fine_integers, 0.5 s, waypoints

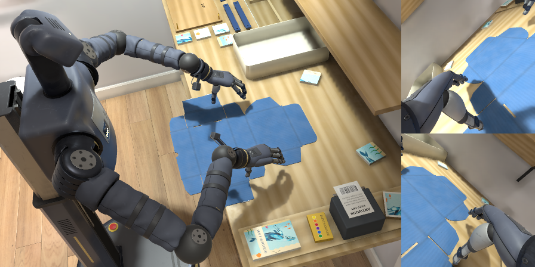R 573 -68 837, 19 10 -98, 94 27 21, 96, tips 16 -12 123, 21 106 124, 4 106 125, -13 107 122, -28 104 102. L 540 272 836, 11 -2 -99, -98 18 -11, 96, tips 15 12 123, 21 -106 124, 4 -106 125, -12 -107 122, -28 -104 102. Base. Camera 350 -925 2030, 3 66 -75, 97 -19 -13
57327,-6836,83696,18145,24289,3018,9600,1570,-1244,12273,2111,10568,12423,396,10635,12532,-1254,10671,12162,-2814,10438,10222,53980,27242,83648,-19625,23555,-1337,9600,1537,1216,12272,2107,-10568,12423,401,-10622,12529,-1250,-10690,12154,-2810,-10439,10221,0,0,0

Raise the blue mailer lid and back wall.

58976,-7766,85204,17612,24416,3967,9600,1560,-1219,12277,2113,10562,12425,393,10631,12533,-1256,10666,12164,-2815,10434,10224,53993,27245,83932,-19627,23560,-1339,9600,1537,1231,12261,2107,-10568,12423,401,-10621,12530,-1250,-10690,12154,-2810,-10439,10221,8,0,1
